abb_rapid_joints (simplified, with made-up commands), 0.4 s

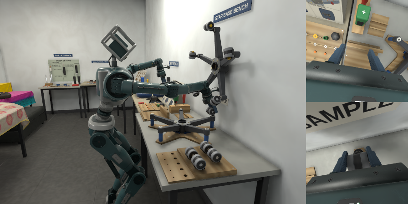R joints 84 13 -81 43 -114 67 32, 716 -150 137, 45 0 -89, 0 -100 0, 50. L joints 110 65 -92 106 -88 91 -139, 471 323 278, 28 0 -96, 0 -100 0, 64. Torso joints 343. Base. Camera 29 -1299 500, 19 95 -23, 98 -20 0
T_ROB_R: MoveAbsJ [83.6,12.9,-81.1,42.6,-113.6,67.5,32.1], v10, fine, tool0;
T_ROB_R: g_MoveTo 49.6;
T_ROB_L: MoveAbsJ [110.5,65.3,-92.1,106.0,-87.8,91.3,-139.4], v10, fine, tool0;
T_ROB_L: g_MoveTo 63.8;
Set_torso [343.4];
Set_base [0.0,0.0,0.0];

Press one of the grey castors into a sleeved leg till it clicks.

T_ROB_R: MoveAbsJ [83.7,13.3,-81.2,43.2,-113.4,67.8,32.4], v10, fine, tool0;
T_ROB_R: g_MoveTo 40.0;
T_ROB_L: MoveAbsJ [110.5,65.0,-92.1,105.5,-87.7,91.5,-139.5], v20, fine, tool0;
Set_torso [342.0];
Set_base [0.2,0.0,0.0];
